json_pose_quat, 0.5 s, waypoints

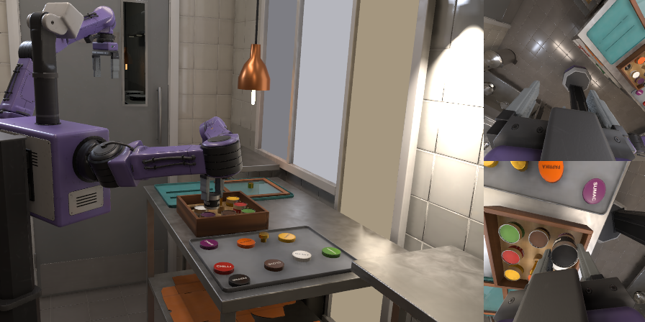R 431 -288 122, -1 -1 -100, -99 16 1, 49. L 499 309 472, 0 0 -100, 0 -100 0, 94. Base. Camera -670 -1158 561, 80 55 -22, 57 -82 4
{"right": {"position": [0.431, -0.288, 0.122], "rotation": [0.006, 0.647, -0.763, -0.001], "gripper": 0.049}, "left": {"position": [0.499, 0.309, 0.472], "rotation": [0.001, -1.000, 0.000, 0.000], "gripper": 0.094}, "base": [0.000, 0.000, 0.000]}

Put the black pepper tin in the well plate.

{"right": {"position": [0.505, -0.160, 0.102], "rotation": [-0.001, 0.654, -0.757, -0.001], "gripper": 0.040}, "left": {"rotation": [0.000, -1.000, 0.000, 0.000]}}
